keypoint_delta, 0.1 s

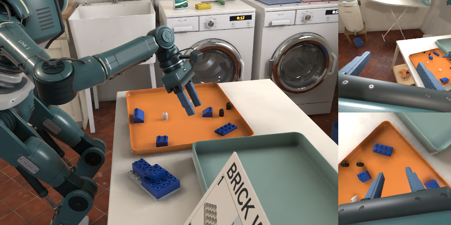R 49 427 862, 41 90 -17, -36 -1 -93, 50. L -98 132 1437, 83 50 -26, -32 4 -95, 110. Base. Camera 510, -2 46 89, 100 5 0

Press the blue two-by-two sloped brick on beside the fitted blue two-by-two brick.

R517503541500498514516498509 L500500500 B500500500
